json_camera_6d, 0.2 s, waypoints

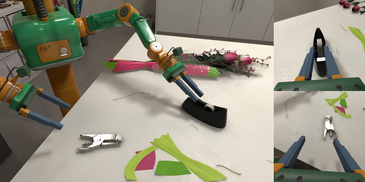R -233 76 593, 78 49 40, 4 59 -81, 79. L 212 17 668, 64 74 -21, -70 44 -56, 25. Camera 505, -2 -78 -62
{"right": {"position": [-0.233, 0.076, 0.593], "rotation": [0.629, -0.641, -0.440, 0.040, 0.591, -0.805], "gripper": 0.079}, "left": {"position": [0.212, 0.017, 0.668], "rotation": [0.317, -0.504, -0.803, -0.704, 0.443, -0.555], "gripper": 0.025}}

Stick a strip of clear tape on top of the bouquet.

{"right": {"position": [-0.232, 0.076, 0.593], "rotation": [0.629, -0.641, -0.440, 0.040, 0.592, -0.805], "gripper": 0.079}, "left": {"position": [0.213, 0.022, 0.671], "rotation": [0.312, -0.510, -0.802, -0.704, 0.443, -0.555], "gripper": 0.022}}
